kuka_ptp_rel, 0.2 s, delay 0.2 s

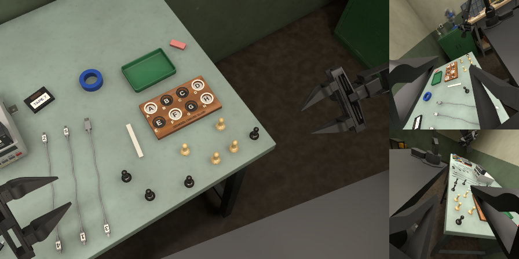R joints 33 11 125 103 64 8, 313 -97 171, -10 98 -18, 80 18 57, 54. L joints -38 -15 133 70 106 12, 303 426 271, 24 -96 -15, -72 -7 -69, 51. Camera 35 278 939, 40 -16 -90, -36 -93 0

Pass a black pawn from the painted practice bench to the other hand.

R: PTP_REL {A1 0.21, A2 0.04, A3 -0.68, A4 -0.72, A5 -2.00, A6 -12.65}
R: GRIP(51.0)
L: PTP_REL {A1 7.56, A2 4.69, A3 -4.41, A4 -1.57, A5 -2.66, A6 -11.78}
L: GRIP(45.0)
